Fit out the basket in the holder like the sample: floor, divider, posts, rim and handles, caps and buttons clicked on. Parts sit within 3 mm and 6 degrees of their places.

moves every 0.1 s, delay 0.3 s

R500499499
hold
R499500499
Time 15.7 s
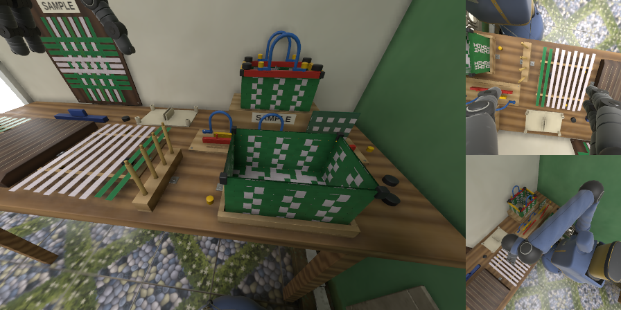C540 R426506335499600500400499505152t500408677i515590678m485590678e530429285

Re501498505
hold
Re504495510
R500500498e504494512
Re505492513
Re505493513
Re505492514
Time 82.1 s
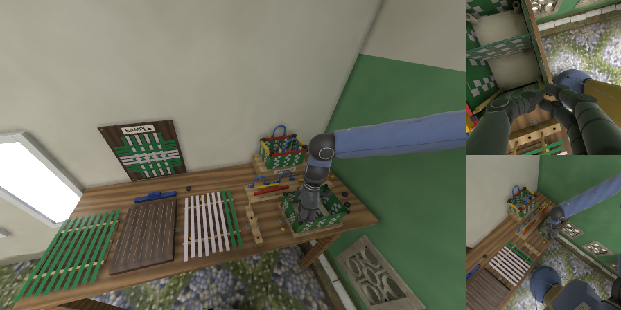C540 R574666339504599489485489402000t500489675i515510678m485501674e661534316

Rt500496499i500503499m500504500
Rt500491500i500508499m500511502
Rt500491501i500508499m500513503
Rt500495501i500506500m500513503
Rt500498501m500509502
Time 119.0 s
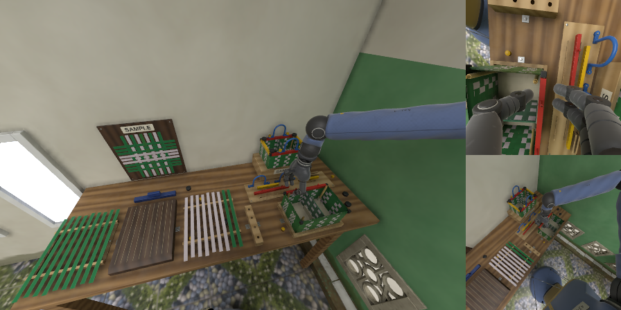C540 R576661377497600503473496596036t500470677i515528678m485529678e660534317

R523503523502481502500
R521507522502481502500
R520509521502481502500
R519510520502481502500
R518510519502481502500e501504500
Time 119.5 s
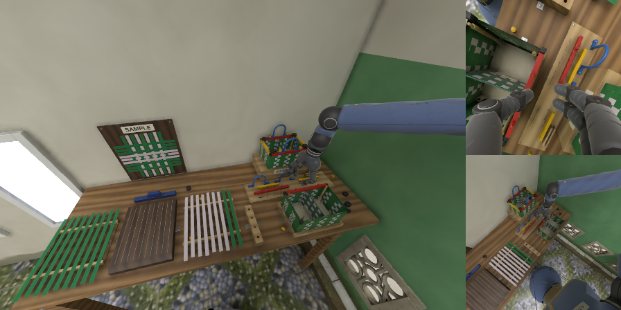C540 R585658387492600504445492583036t500470677i515528678m485529678e663533313

R519511518502481502500e500503501
R518510518503482503500e500504501
R518511519503482503500e499507503
R519511519502481502500e499515505
R518511519502481502500e499521506
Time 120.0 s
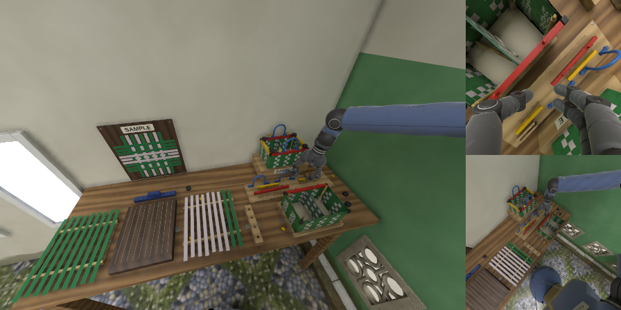C540 R596664397487599503420488559036t500470677i515528678m485529678e663535313

R518511519502481502500
R519511519503481502500
R519511519503481502500
R519511521503482502500
R519513522502482502500e486517518
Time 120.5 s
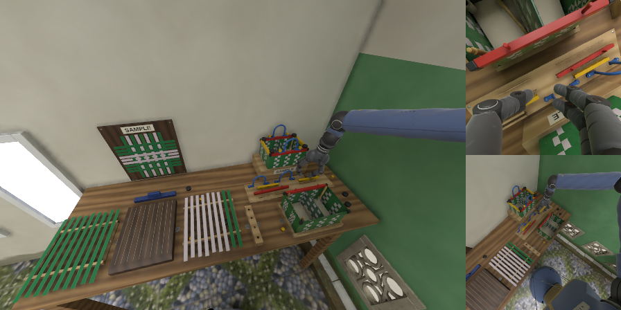C540 R607672409481598500405481525036t500470677i515528678m485529678e662542316

R519517520502482502500e485519519
R516520517502483502500e483517520
R511518514502486501500
R505517507502489500500
R500512503502493500500e494515508
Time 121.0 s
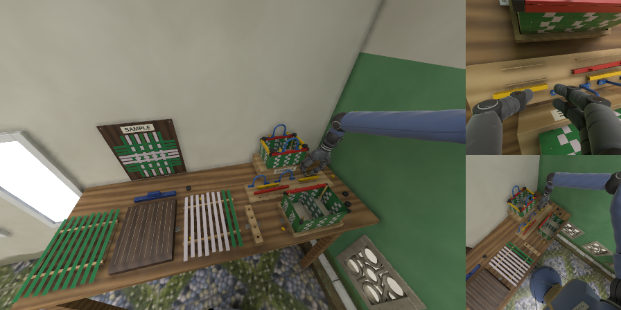C540 R617681419476597496403476492036t500470677i515528678m485529678e655548324

R499504500e498512503
hold
hold
hold
R498500499
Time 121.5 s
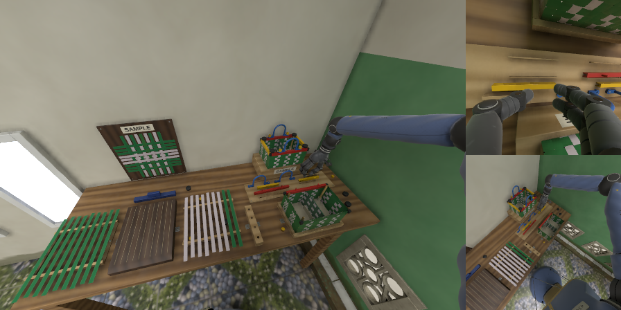C540 R619686422476597495405476481036t500470677i515528678m485529678e652551327

R498502499
R499503499
R499503498
R499504498
R499504498
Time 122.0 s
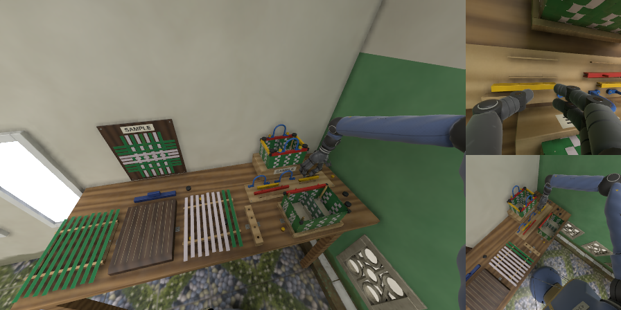C540 R619688422476597496405476481036t500470677i515528678m485529678e652552327

R498504499
R498503499
R499503499
R499502498
R499501498
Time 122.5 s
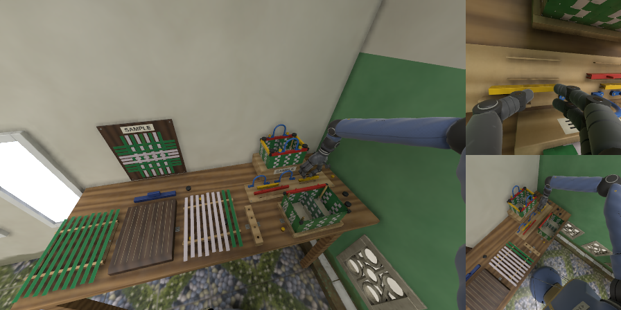C540 R619690421476597496405476481036t500470677i515528678m485529678e652554328

R499500499
R499500499
R499501499
R499501499
R499498499
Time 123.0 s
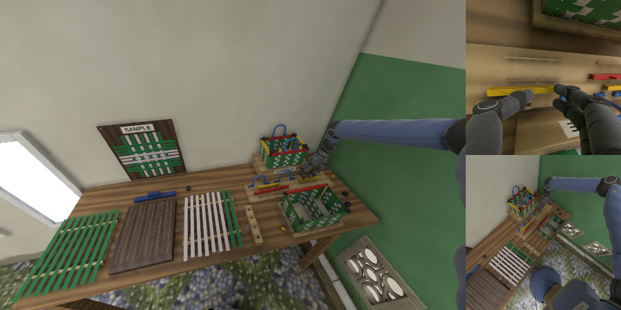C540 R619692421476597496405476481036t500470677i515528678m485529678e652555328

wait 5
R499499498
R499500498
R499501499
hold
hold
R503500499
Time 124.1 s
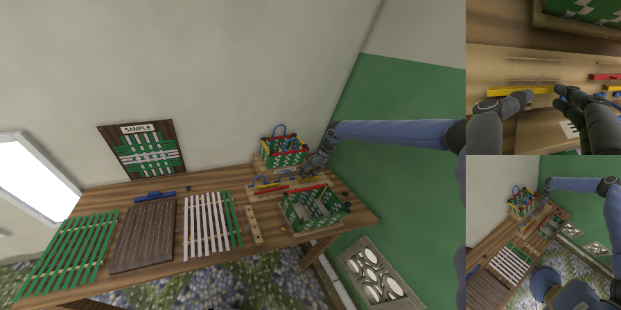C540 R619692421476597496405476481036t500470676i515528678m485529678e652555328

R508500500t500498501
R514500502
R518499503
R522499504t500496502
R525500504t500495502
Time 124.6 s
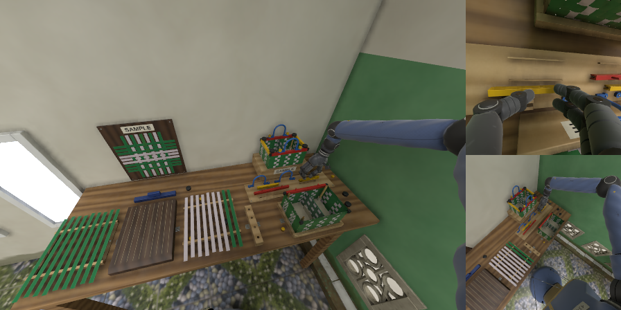C540 R621692422476597496405476481034t500472676i515528678m485529678e652555328

R526500504
R524500504e493514507
R520500504t500494502e494514507
R515500502t500494501e494510507
R507501500e495507506
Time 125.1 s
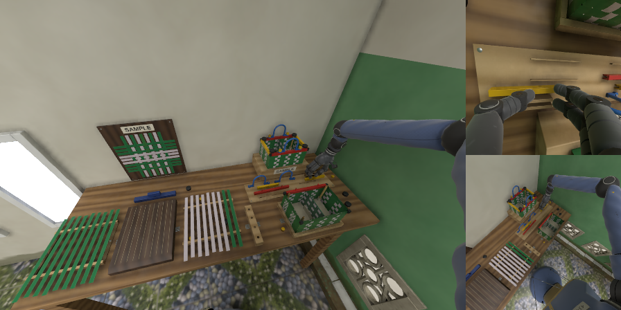C540 R634692424476597496405476481034t500472676i515528678m485529678e651558329

R503500499t500493501e495505506
Rt500494501e495506506
hold
hold
hold
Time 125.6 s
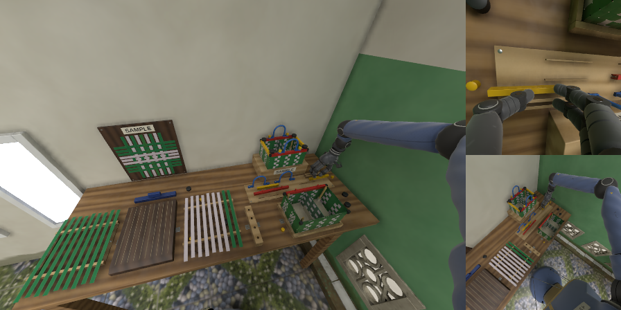C540 R639694426476597496405476481035t500471676i515528678m485529678e651560329

Rt500496501
hold
hold
Rt500497501
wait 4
Rt500498501
hold
R498499499t500504501i500494500m500494500
R498496499t500505500
R498492499499499500500t500506500m500494500
R499485499t500503499i500498499m500498499
R499482499501495500500t500509497i500494498m500494498
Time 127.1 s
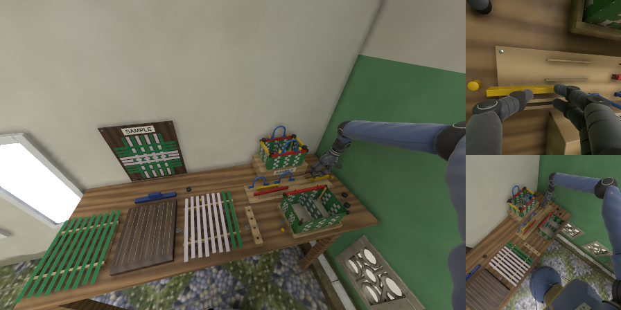C540 R639694426477597496405476481036t500469677i515528678m485528678e651561329

R501485499502488499500t500504499i500497499m500497499
R502490499502482498500t500509497i500493498m500492498
R503493501503480498500t500513495i500489496m500489496e489500511
R504494501503481498500t500497501i500502501m500502501e491502509
R506496499503481498500t500493503m500506502e492504508
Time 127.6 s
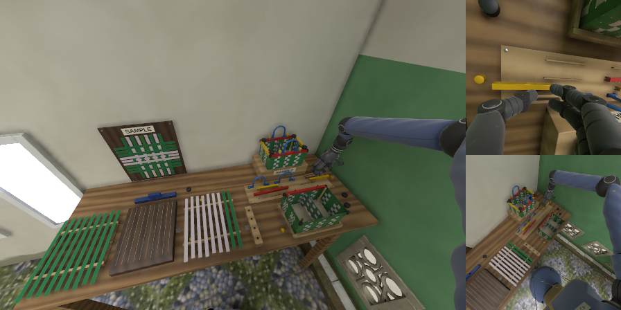C540 R639689425478597494407477470018t500479675i515520677m485520677e650556330

R505497500503480498500i500508503e492506509
R505498500502481498500e490507510
R505499500502481498500e490506510
R505496501503481498500e493504506
R504498500503480498500e493507505
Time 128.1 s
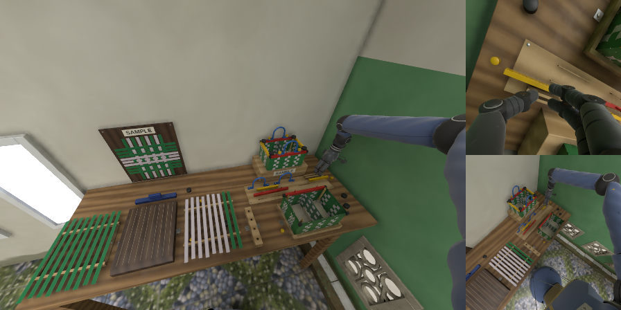C540 R642689426483598493421482441019t500478676i515520678m485520678e648556331

R504501499503481498500
R505499500503481498500
R505499500503481498500e496505504
R505499500503480498500e497507503
R505500499503480498500
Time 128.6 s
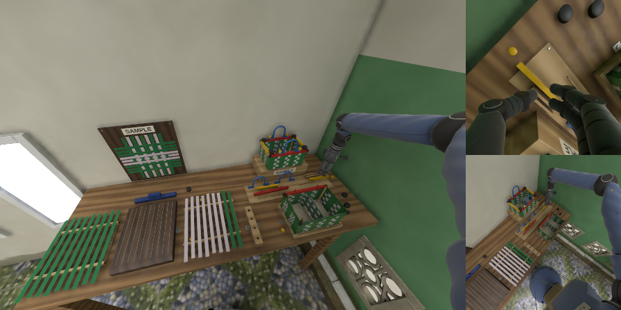C540 R646688427489599493449488415021t500477676i515521678m485521678e647555332

R505500499503481498500e498504503
R505501500503481498500e499508502
R504503500503481498500e499508502
R504504499503481498500e500506501
R504502500503481498500e499502502
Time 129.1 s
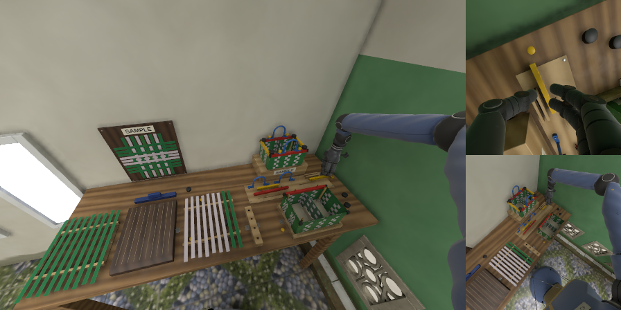C540 R649689427495600495479493402021t500477676i515521678m485521678e648556331

R503505498503480498500e502509500
R500505499502485498500e500513500
R500502498501493499500
hold
R499496499
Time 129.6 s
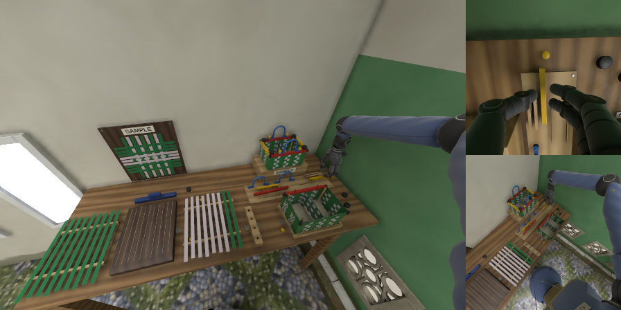C540 R651691427500600499517499402021t500477676i515521678m485521678e650557329

hold
hold
R500506499501500500500
R501513500
R502517499
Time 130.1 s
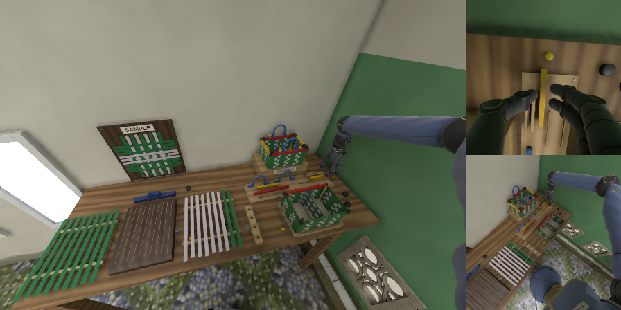C540 R651690428500600499520499402021t500477676i515521678m485521678e651555329

R500515500
R499512499
R499507498
R499502498
hold
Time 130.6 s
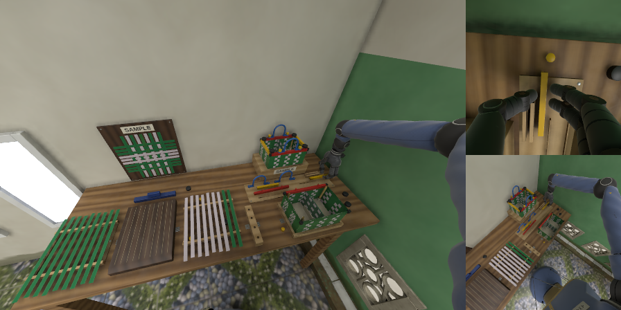C540 R652697428500600500520500402021t500477676i515521678m485521678e649560330

hold
hold
Rt500505500i500496500m500496500
hold
Ri500495500m500496500
Rt500505500i500495500m500496500
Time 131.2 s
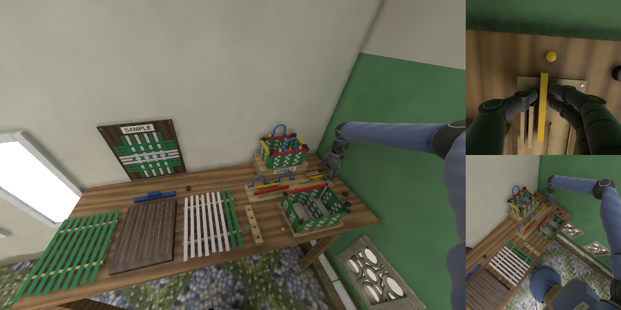C540 R652699428500600500520500402021t500477676i515521678m485521678e649560330

Rt500505500i500496500m500496500
Ri500495500m500496500
Rt500503499i500498499m500498499
Rt500510496i500492497m500493497
Rt500517492i500487494m500488495
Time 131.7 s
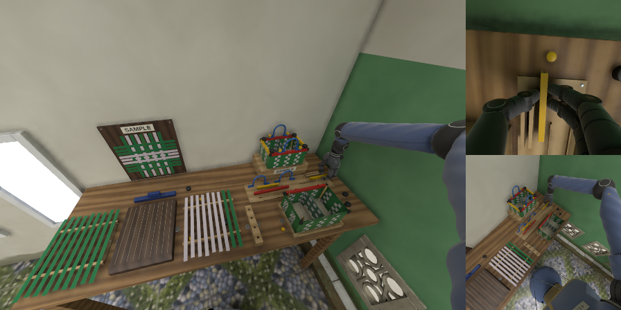C540 R652699428500600500520500402011t500483677i515516678m485516678e650560330

Rt500519491i500486494m500486494
Rt500519491i500485494m500485494
Rt500518492
R499496499
R499491499
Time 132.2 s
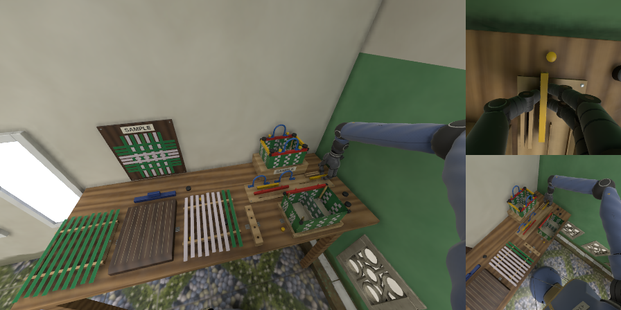C540 R652699428500600500520500402007t500485676i515514678m485515678e649560330

R499487499
R499484499
R499486499
hold
R499497499
hold
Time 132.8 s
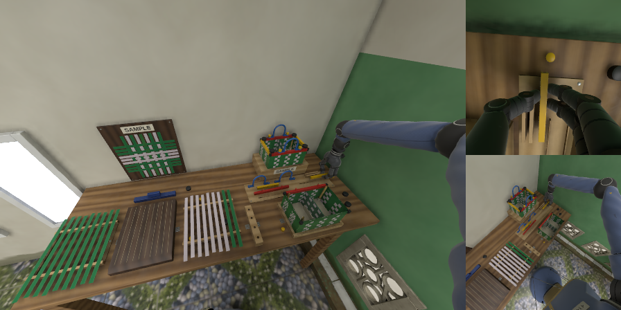C540 R652694428500600500520500402007t500485676i515514678m485515677e651557329

hold
R499487498500495500500
R498475497500490500500
R497465495500486500500e506488495
R496463491500483500500e509488491
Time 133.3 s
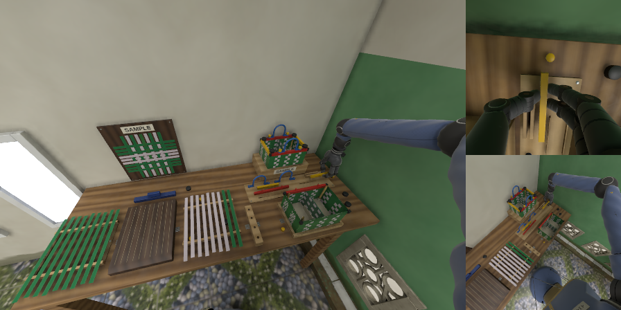C540 R652694428500600500520500402007t500485676i515514678m485515677e650557329

R496463489500482500500
R495465488499482500500
R493469484499482500500
R491471482499481500500
R491475479499482500500
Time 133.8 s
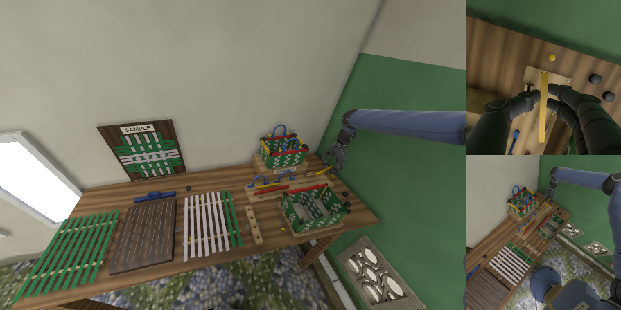C540 R651678425500600501545501410007t500485676i515514678m485515677e656549323

R491477477499482500500
R490481475500482500500
R489483475500481501500
R488486473499481501500
R488487473499482500500
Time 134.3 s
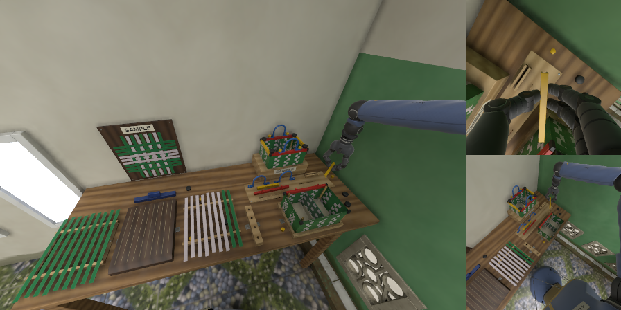C540 R647664415501600500574500432007t500485676i515514678m485515677e664537312

R488489472499482500500e509491484
R487492471499482500500
R487493470499482500500
R487495469499482500500
R486496469499482501500
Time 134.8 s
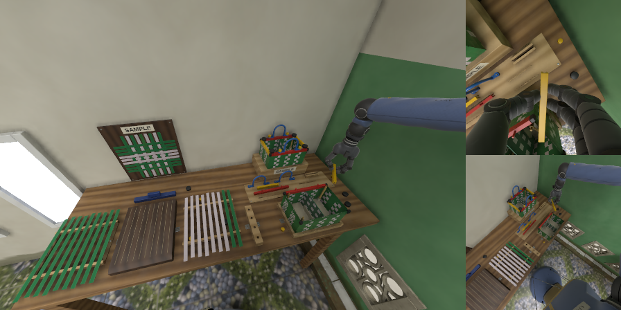C540 R641658403500600501591500458007t500485676i515514678m485515677e668533304

R486497468499482501500
R486499467499481500500
R485503467500482500500e508502485
R487508471500484501500
R489513476499486501500
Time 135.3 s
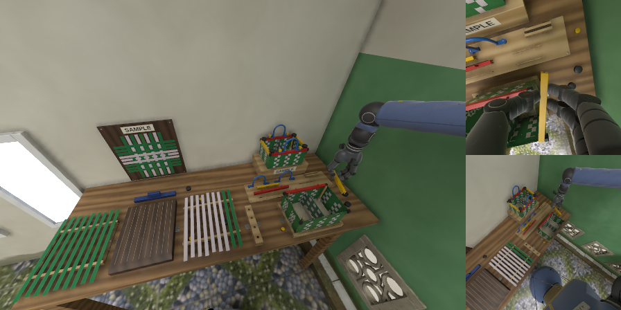C540 R635656387500600500599500490007t500485676i515514678m485515677e674532294

R493515485499491500500
R497513494499495500500e501512502
R499507498
R499502499
hold
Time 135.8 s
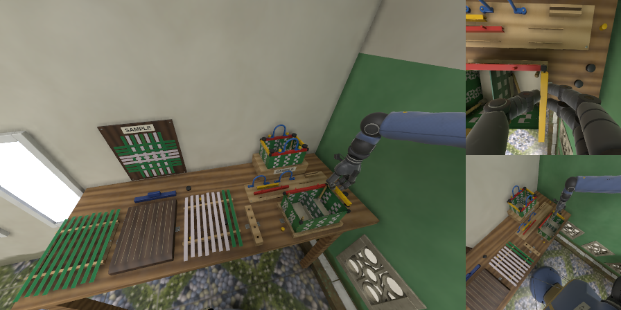C540 R629662374500600500599500517007t500485676i515514678m485515677e678534289

hold
hold
hold
R499499499501500499500
R499500499503500496500
R499500499503500495500
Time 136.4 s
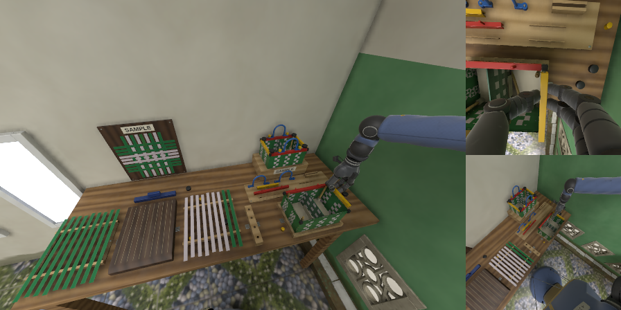C540 R629664374500600499598500519007t500485676i515514678m485515677e678536289

R498501499
R499502499
R499502499
R499501500
R498500501
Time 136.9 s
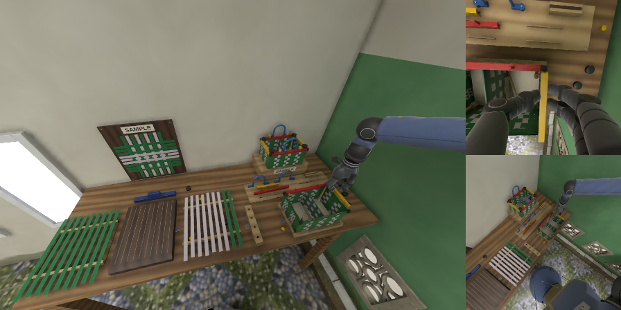C540 R629665374505600502598495519007t500485676i515514678m485515677e678536289

R498501501
R499502500e500509502
R499498499e501502499
hold
hold
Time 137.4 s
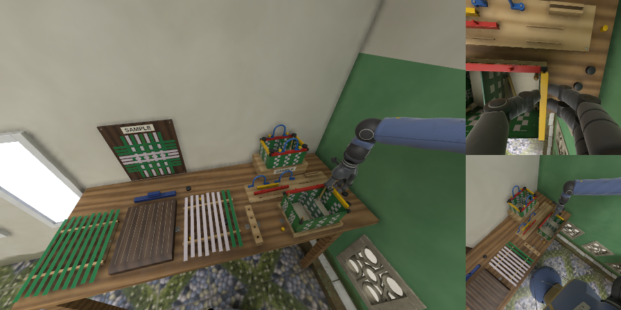C540 R629666375505600502598495518007t500485676i515514678m485515678e677536290

hold
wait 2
R499499499
R499500499
R499502499
R499503499
